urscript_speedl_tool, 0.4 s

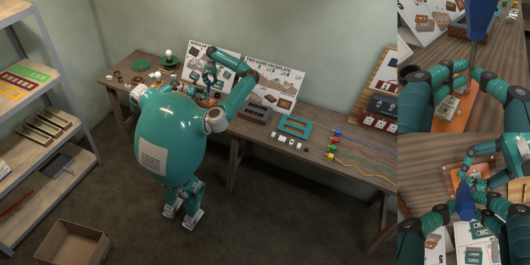R 68 1133 1496, -3 100 6, -80 -6 60, 12, tips 0 -15 145, 12 17 146, -12 11 146. L 54 1256 1506, 94 33 -11, -12 1 -99, 3, tips 0 18 146, 12 -2 145, -12 -2 145. Base. Camera 2171, 0 73 68, 100 0 0

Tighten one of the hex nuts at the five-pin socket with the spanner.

speedl(in_tool([0.003, -0.002, 0.002, 0.01, -0.02, 0.52]), a=5) # right
rq_move(255) # right
set_thumb([0.000, 0.000, 0.000]) # right
set_index([0.000, 0.000, 0.000]) # right
set_middle([0.000, 0.000, 0.000]) # right
speedl(in_tool([0.000, 0.000, 0.000, 0.00, 0.00, 0.00]), a=5) # left
rq_move(255) # left
set_thumb([0.000, 0.000, 0.000]) # left
set_index([0.000, 0.000, 0.000]) # left
set_middle([0.000, 0.000, 0.000]) # left
set_base([0.000, 0.000, 0.000])
